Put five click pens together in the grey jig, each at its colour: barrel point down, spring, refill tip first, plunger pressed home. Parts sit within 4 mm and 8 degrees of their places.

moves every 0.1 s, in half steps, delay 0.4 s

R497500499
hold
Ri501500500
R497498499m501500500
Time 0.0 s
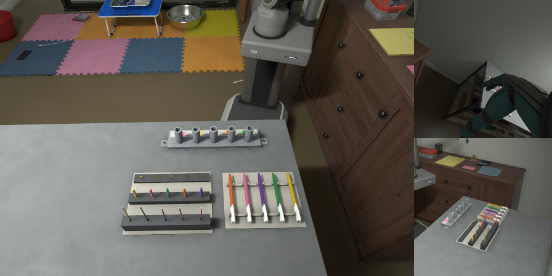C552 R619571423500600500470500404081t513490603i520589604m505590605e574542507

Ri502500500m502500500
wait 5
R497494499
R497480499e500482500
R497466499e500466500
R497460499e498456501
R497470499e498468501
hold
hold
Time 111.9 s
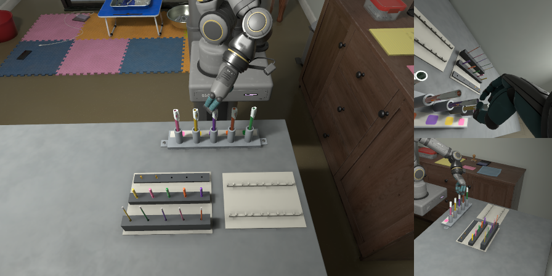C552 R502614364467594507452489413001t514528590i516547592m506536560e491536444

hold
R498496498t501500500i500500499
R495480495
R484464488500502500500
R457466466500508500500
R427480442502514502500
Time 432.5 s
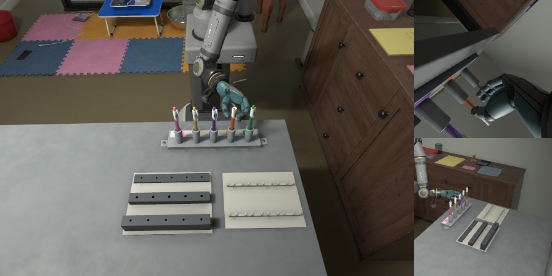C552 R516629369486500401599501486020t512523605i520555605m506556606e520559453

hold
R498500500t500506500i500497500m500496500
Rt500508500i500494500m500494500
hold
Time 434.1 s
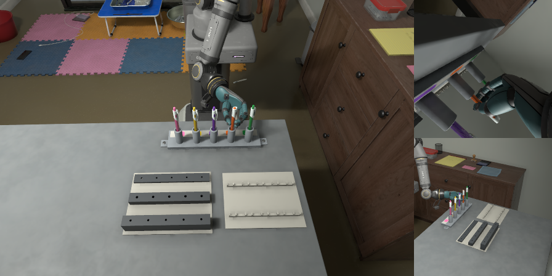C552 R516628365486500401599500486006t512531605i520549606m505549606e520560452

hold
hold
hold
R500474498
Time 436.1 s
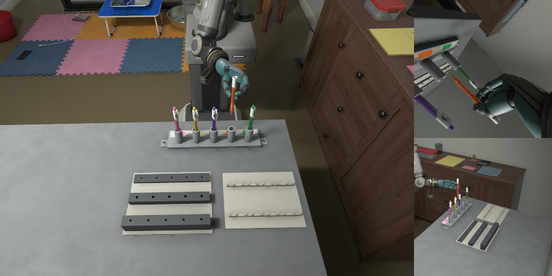C552 R516612375486500401599500486005t512531605i520549606m506549606e515546466

R498540500517500613500e522486544
R496554499517500617500e538498529
R498566500518500619500e569518515
R498576500518500619500e608546508
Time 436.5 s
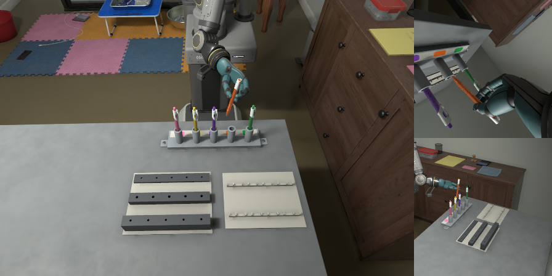C552 R516614375486499401595527486005t512531605i520549606m506549606e516544469

R500576500518502619500e647582511
R500568500518502619500
R500552500516502619500
R498524500515500617500
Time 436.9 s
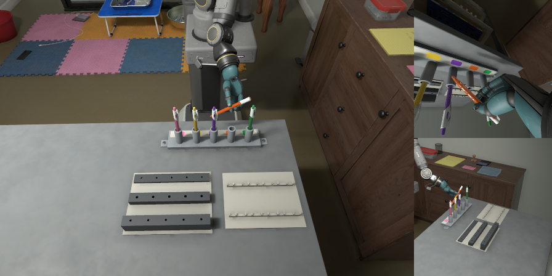C552 R515624374487499401552585493005t512531605i520549606m506549606e523543475

R498502500512500609500
R498492500508502576500
hold
R498498498501502510500
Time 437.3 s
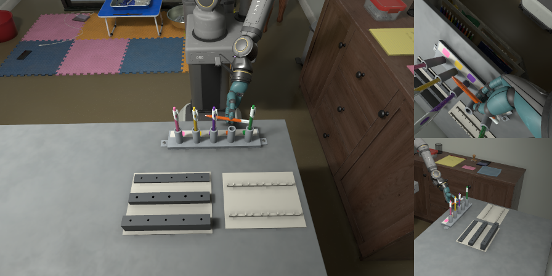C552 R515636375487501401480598503005t512531605i520549606m506549606e549561478

hold
hold
R498508500495500460500
R498510500489500419500
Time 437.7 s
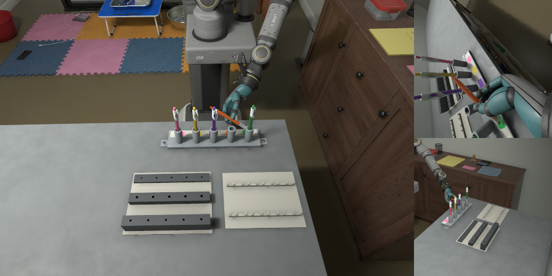C552 R515635375486500401442581508005t512531605i520549606m506549606e560578484

R498494500485500389500
R498470498484500381500
R500446498482500381500
R500428498482500379500
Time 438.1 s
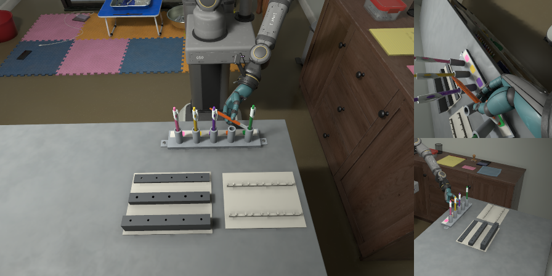C552 R516636375486500401452588507005t512531605i520549606m506549606e560576483

R500420498482500379500
R500418498482498379500
R500428500482498381500
R500440500485498383500
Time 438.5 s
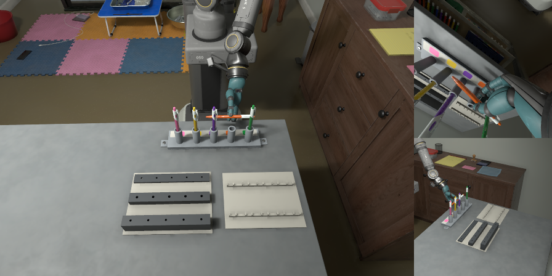C552 R516631375486500401523597497005t512531605i520549606m506549606e541554476

R499458492485498387500
R498472482486498397500
R499486464489498431500
R500494452494498467500
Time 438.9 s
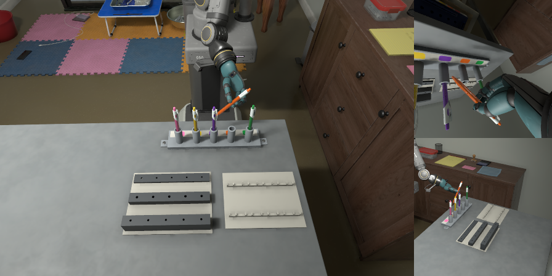C552 R516617374485499401583555487005t512531605i520549606m506549606e517542475

R500500454
R500500468500500498500
R500500482
hold
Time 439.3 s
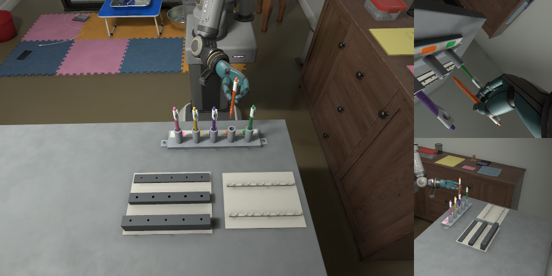C552 R516612370486500401599502486005t512531605i520549606m506549606e515546466

R498500498
hold
hold
R496506501504500501500
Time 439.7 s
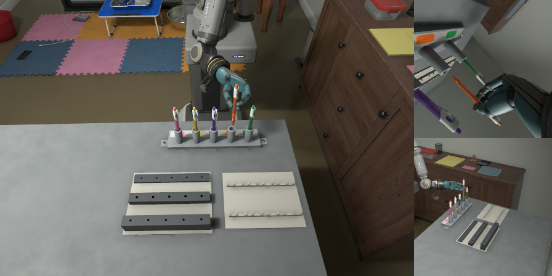C552 R516612365486500401599500486005t512531605i520549606m506549606e516549462

R494512501506500501500
R496518501
R498524500e510514487
R500536500e513522478
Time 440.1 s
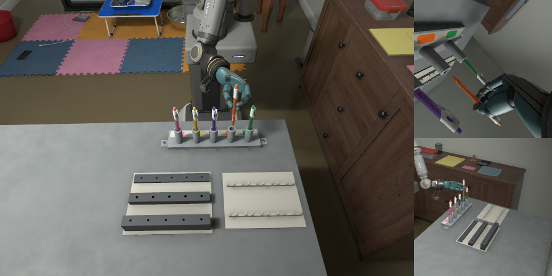C552 R516612365486500401599500486005t512531605i520549606m506549606e516549461

R498544498e514528472
R498552498
R498552500
R500544500
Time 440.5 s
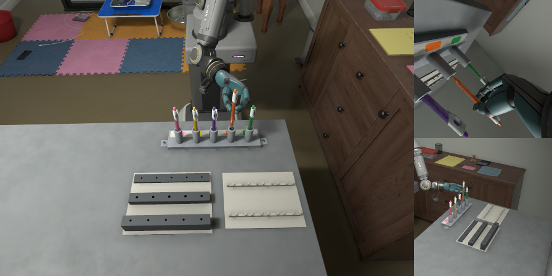C552 R515616365486502401599501486005t512531605i520549606m506549606e516550460

R500532500
R498520500
R498512500
hold
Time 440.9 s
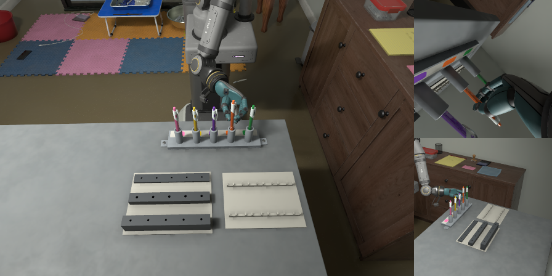C552 R515625365486502401599501486005t513531605i520549606m506548606e518556455

hold
hold
Rt500506498i500497499m499496498
Rt500502500i500499500m500499500
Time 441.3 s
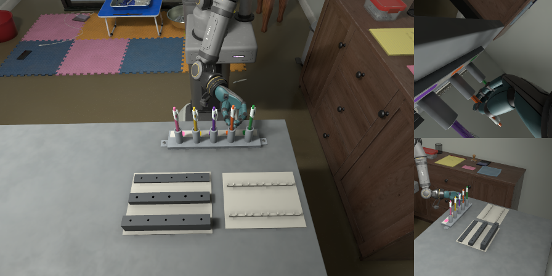C552 R515629365486502401599501486005t513531605i520549606m506548606e519559452

Rt500499500i500501500m500501500
Rt500499500i500502500m500502500
Rt500499500i500502500m500502500
Rt500498500i500503500m500503500
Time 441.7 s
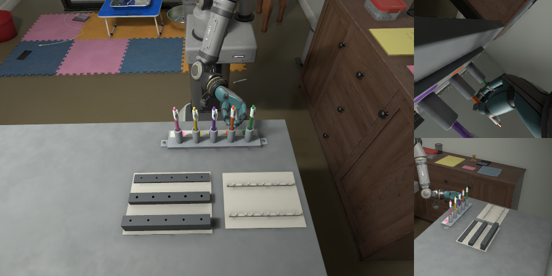C552 R515629365486502401599501486006t513530605i520549606m506548605e519559452

Rt500494500i500505500m500505500
Rm500505500
hold
hold
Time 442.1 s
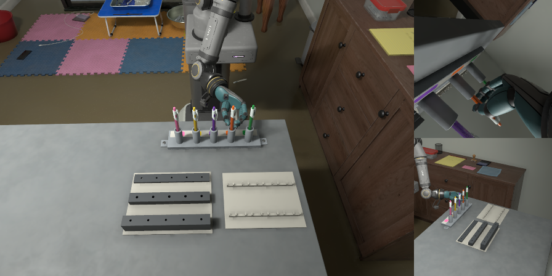C552 R515629365486502401599501486009t512529605i520551606m506550606e519559452

Rt500499499
hold
hold
hold
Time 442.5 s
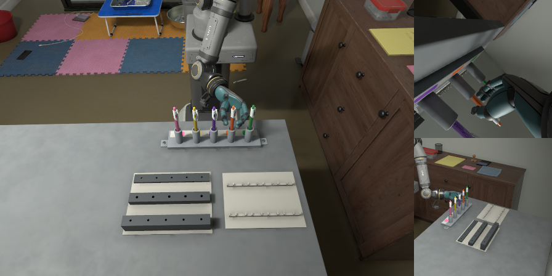C552 R515629365486502401599501486020t512523605i520555606m506556606e519559452

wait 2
R501500504
R503500520
R505498538
R505490556
R507478566
R509450565
R508428558
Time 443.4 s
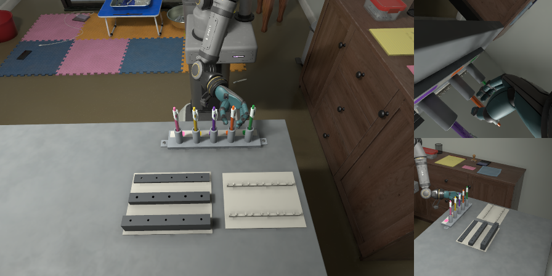C552 R516629366486502401599501486021t512523604i520555606m506556606e519559452

R506426544
R502440532
R500464516
R499484506
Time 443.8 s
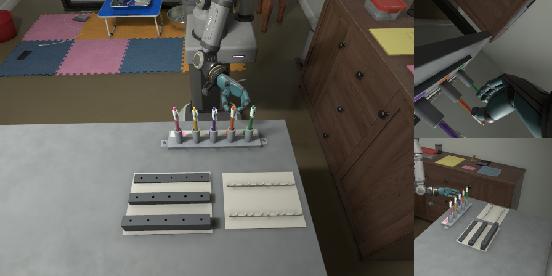C552 R517625377486502401599501486021t512523604i520555606m506556606e518552459

hold
hold
hold
hold
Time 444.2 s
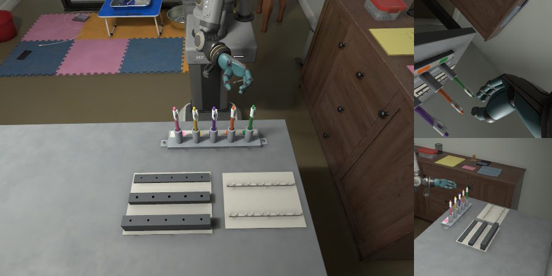C552 R518614384486502401599501486021t512523604i520555606m506556606e514542471

hold
hold
hold
hold
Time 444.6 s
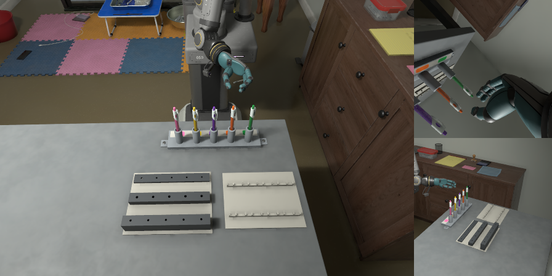C552 R518613384486502401599501486021t512523604i520555606m506556606e513542472

hold
hold
hold
hold
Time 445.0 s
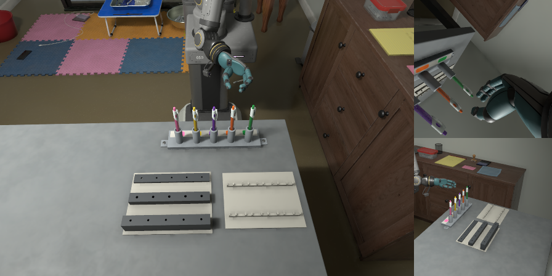C552 R518613384486502401599501486021t512523604i520555606m506556606e513542472

done
